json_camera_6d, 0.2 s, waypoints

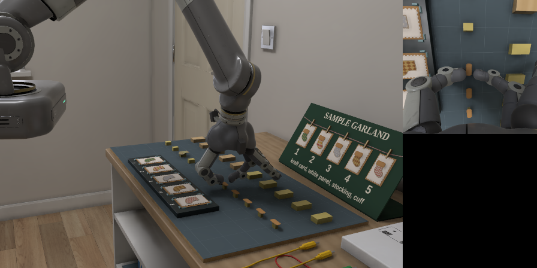R 61 117 1079, -6 86 51, 93 -14 34, 13, tips 0 -19 158, 30 125 157, 0 17 160, -30 125 157. Base. Camera 427, 2 -96 -26
{"arm": {"position": [0.061, 0.117, 1.079], "rotation": [-0.360, -0.495, 0.791, 0.931, -0.138, 0.337], "gripper": 0.013, "thumb": [0.000, -0.019, 0.158], "index": [0.030, 0.125, 0.157], "middle": [0.000, 0.017, 0.160], "ring": [-0.030, 0.125, 0.157]}, "base": [0.000, 0.000, 0.000]}

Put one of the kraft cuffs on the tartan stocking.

{"arm": {"position": [0.061, 0.122, 1.079], "rotation": [-0.363, -0.495, 0.790, 0.930, -0.139, 0.340], "gripper": 0.012, "thumb": [0.000, -0.019, 0.158], "index": [0.030, 0.125, 0.157], "middle": [0.000, 0.016, 0.160], "ring": [-0.030, 0.125, 0.157]}, "base": [0.000, 0.000, 0.000]}
